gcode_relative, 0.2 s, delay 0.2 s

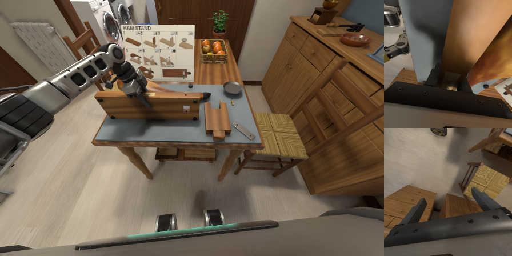R 171 -580 1018, 0 0 -100, 91 42 0, 109. L 572 143 873, -4 -34 -94, 99 -11 0, 36. Base. Head -5 53. Camera 114 -7 1268, 60 -5 -80, -9 -100 0

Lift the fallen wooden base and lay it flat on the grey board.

T2 G91 G1 X-3.6 Y0.3 Z3.0 A-0.2 B-2.0 C0.0 S0.0
